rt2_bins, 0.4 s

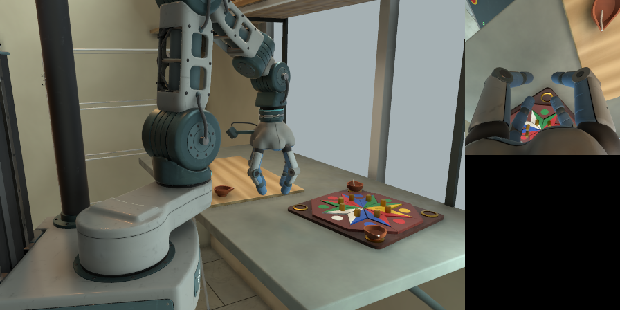R 368 308 76, 3 -1 -100, 81 58 2, 55, tips 0 -37 157, 37 0 157, 0 37 157, -37 0 158. Base. Camera 175 -570 368, 10 97 -23, 99 -11 -2

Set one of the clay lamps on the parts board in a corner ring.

0 69 192 129 128 127 138 167 128 128 128 128 128 128 128 128 128 128 128 128 128 128 128
